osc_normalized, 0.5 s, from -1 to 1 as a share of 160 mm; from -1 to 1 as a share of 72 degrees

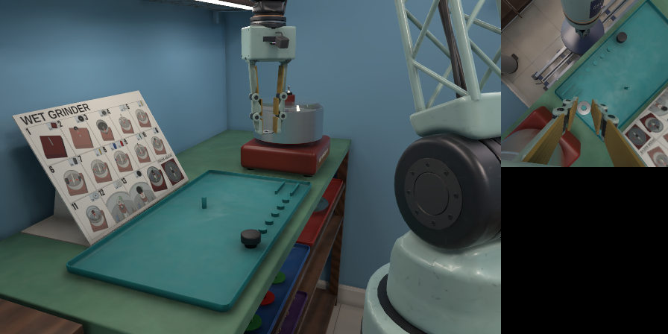R 451 -423 195, -3 4 -100, 79 62 1, 35. Base. Camera 118 536 408, 35 -88 -31, -93 -37 0

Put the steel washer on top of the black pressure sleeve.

[0.059, -0.662, 0.303, 0.000, 0.000, 0.000, 0.63, 0.000, 0.000, 0.000]
